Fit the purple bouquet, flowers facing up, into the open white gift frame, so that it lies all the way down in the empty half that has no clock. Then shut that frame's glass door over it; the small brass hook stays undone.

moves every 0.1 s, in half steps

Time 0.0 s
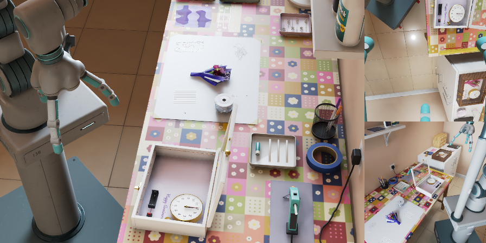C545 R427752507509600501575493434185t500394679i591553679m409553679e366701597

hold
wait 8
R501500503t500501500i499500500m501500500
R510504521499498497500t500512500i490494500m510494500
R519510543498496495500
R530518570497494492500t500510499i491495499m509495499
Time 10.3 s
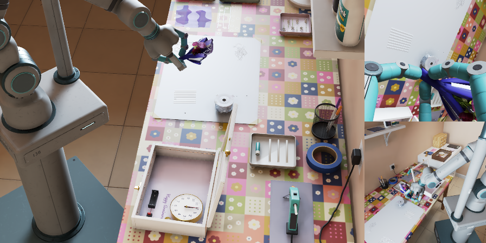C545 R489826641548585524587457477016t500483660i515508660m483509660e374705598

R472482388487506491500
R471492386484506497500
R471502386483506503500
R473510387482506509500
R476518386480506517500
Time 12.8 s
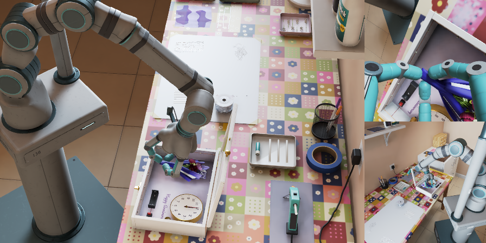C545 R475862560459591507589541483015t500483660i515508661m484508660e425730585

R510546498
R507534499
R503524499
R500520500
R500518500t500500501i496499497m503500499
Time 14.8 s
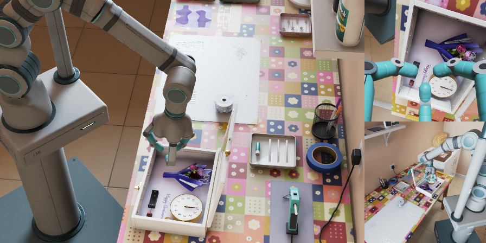C545 R481839553488599502588511454030t500475661i522513661m479512661e407714586

R529400445491540464500
R536406440493538463500
R543410434496538462500
R546414433499538462500
R551420436500538460500
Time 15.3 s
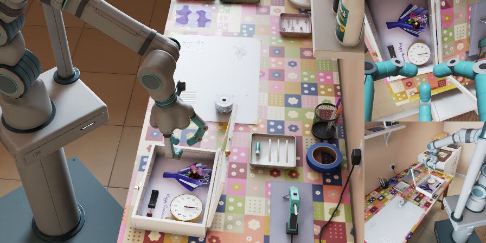C545 R493814535524597496563481425030t500475661i522513661m479512661e390707587

R556426441502540459500
R555438451507536459500
R553448461508532461500
R542462474507526468500
R529476487507518477500
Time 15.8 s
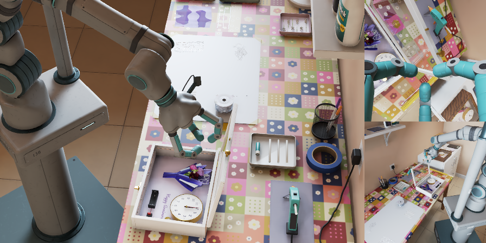C545 R508799524553584490528472408030t500475661i522513661m479512661e386706586

R513490495503508488500
R505496498500502496500
hold
hold
R512502499501500507500
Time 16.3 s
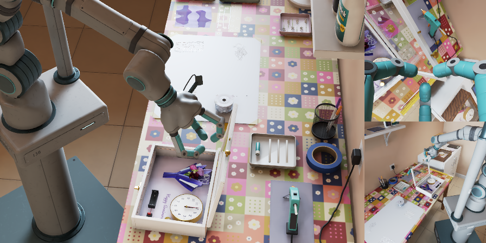C545 R509798523556583490525472408030t500475661i522513661m479512661e385706586

R527504495503500517500
R539506493505500527500
R547506490506502529500
R543518490506502525500
R535530493504500515500
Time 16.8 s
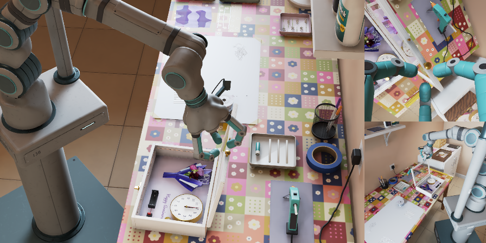C545 R520802521535593494530482406030t500475661i522513661m479512661e404711580

R524532496501500507500
R514528498
R508522497
R505518498t500505500i496497500m504498501
R503510499
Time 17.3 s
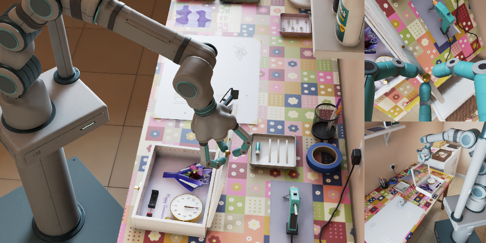C545 R523808521533594494530483406026t500478661i520511661m480511661e410715578

Rt500505500i495497500m504497500
Rt500504500i495497500m504497500
Rt500504500i498499499m504497500
Rt500504500i500500499m504498500
Rt500504500m504498500
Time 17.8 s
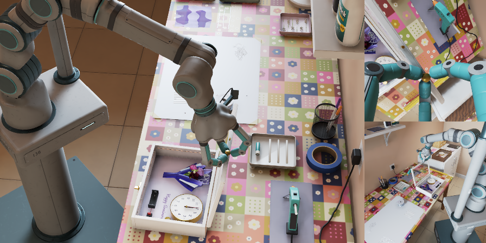C545 R523808521533594493530483406014t500484660i516509661m486507660e410715578

Rt500499501m504498501
Rt500499500m500501500
Rt500501499i497498498m501499498
Rt500504497i494497496m503498496
Rt500504498i494497496m504497497
